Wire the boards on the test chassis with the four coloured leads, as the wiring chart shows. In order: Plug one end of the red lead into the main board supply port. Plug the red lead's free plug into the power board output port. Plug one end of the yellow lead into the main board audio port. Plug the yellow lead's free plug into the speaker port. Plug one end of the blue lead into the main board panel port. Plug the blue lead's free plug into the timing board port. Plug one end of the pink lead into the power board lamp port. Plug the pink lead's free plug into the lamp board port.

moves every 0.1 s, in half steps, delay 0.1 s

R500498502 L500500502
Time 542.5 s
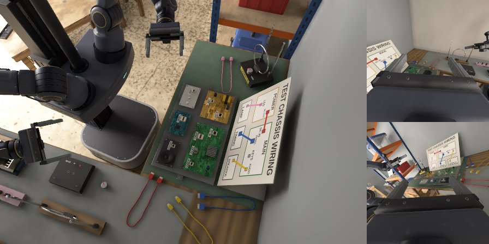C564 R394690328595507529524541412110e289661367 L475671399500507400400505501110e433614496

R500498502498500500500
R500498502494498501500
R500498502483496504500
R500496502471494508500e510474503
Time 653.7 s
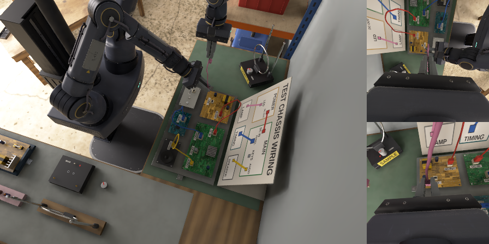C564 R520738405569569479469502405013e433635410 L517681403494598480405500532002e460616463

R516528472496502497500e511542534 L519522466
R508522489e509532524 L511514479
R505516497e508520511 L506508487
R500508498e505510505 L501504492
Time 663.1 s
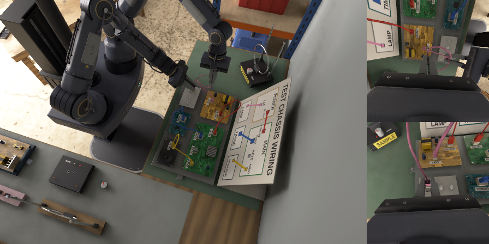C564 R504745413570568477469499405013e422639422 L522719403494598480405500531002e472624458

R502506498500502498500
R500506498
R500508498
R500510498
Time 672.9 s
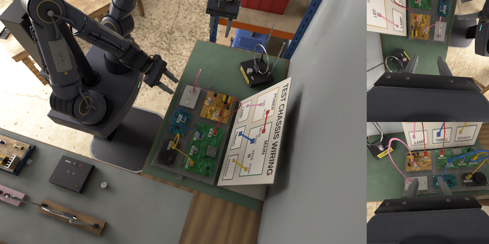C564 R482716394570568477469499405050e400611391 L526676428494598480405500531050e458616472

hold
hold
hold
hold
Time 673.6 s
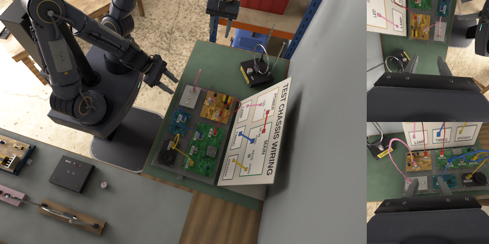C564 R482716394570568477469499405050e400611391 L526677428494598480405500531050e458616472

done
